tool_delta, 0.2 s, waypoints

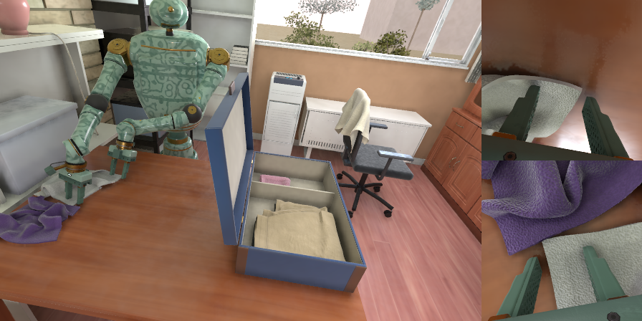R -586 690 758, -15 96 -24, -93 -5 37, 47. L -491 689 932, -18 89 -42, 96 6 -28, 48. Base. Camera 709, 5 52 85, 100 -9 0

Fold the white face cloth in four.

R501500503 L500500502 B500500500
